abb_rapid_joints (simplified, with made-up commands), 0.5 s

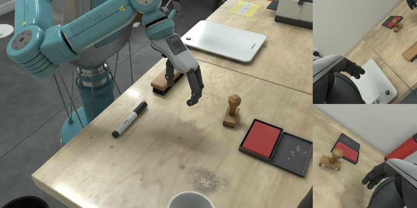R joints 83 48 -52 99 48 -95 56, 614 -305 101, 0 3 -100, 94 -34 -1, 64, tips 15 7 124, 21 86 125, 4 86 125. L joints 136 22 -79 129 94 -100 107, 369 42 217, 0 0 -100, -100 0 0, 96, tips 15 12 123, 21 -106 124, 4 -106 125. Torso joints 212. Camera 859 -797 536, -41 63 -66, 85 53 -1
T_ROB_R: MoveAbsJ [82.9,47.5,-51.6,98.8,47.8,-95.4,56.2], v10, fine, tool0;
T_ROB_R: g_MoveTo 63.8;
T_ROB_R: Set_thumb [14.8,7.2,124.5];
T_ROB_R: Set_index [20.9,85.9,125.5];
T_ROB_R: Set_middle [3.8,86.2,124.9];
T_ROB_L: MoveAbsJ [135.6,21.9,-78.6,128.9,93.5,-100.0,106.9], v10, fine, tool0;
T_ROB_L: g_MoveTo 96.0;
T_ROB_L: Set_thumb [15.2,12.0,123.1];
T_ROB_L: Set_index [21.2,-105.7,124.2];
T_ROB_L: Set_middle [4.1,-106.3,125.3];
Set_torso [212.3];

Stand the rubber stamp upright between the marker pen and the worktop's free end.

T_ROB_R: MoveAbsJ [93.8,22.4,-57.6,64.7,34.7,-96.0,61.1], v300, fine, tool0;
T_ROB_R: Set_thumb [14.7,7.4,124.5];
T_ROB_R: Set_index [20.8,86.1,125.5];
T_ROB_R: Set_middle [3.9,86.4,124.9];
